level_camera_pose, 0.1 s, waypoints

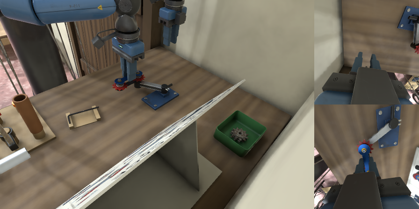R -68 375 542, 0 100 0, 69 0 -72, 17. L 72 339 736, 0 100 0, -73 0 -69, 26. Base. Camera 1276, 4 68 73, 100 -6 0
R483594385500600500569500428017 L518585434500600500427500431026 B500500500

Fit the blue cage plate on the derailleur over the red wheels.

R482594385500600500569500428000
